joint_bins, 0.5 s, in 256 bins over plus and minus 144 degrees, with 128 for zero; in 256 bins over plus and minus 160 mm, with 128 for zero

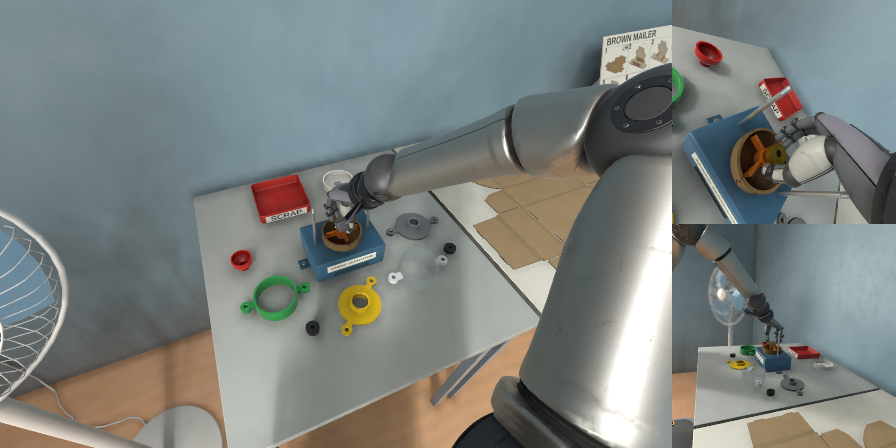R joints 148 36 8 110 -82 -14 41, 527 -209 103, 0 -1 -100, 97 23 0, 33, tips 13 17 104, 20 63 106, 5 62 105, -8 34 55. Torso joints 629. Base. Head -22 48. Camera 124 -32 581, 62 -26 -74, -38 -92 0

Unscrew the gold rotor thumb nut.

125 122 135 129 119 106 171 106 128 128 128 128 128 128 128 128 128 128 128 128 129 128 128 128 128 128
